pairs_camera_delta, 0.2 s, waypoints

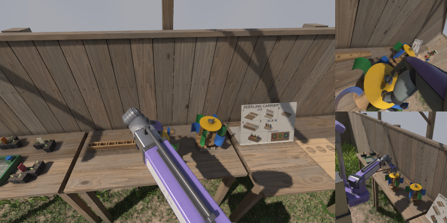R -72 133 815, -1 78 63, 81 -36 46, 29, tips 15 15 122, 15 82 122, 7 36 87, -9 32 78, -18 32 70. Base. Camera 875, 0 -78 -63

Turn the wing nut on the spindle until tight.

position x=+4 y=+3 z=-4 rotation rx=+0.0 ry=+0.1 rz=+0.0 grip=+1 thumb thumb_x=+0 thumb_y=+0 thumb_z=+0 index index_x=-1 index_y=+0 index_z=+0 middle middle_x=+0 middle_y=+0 middle_z=+0 ring ring_x=+0 ring_y=+0 ring_z=-1 little little_x=+0 little_y=+0 little_z=+0 | base forward=+0 left=+0 turn_left=+0.0
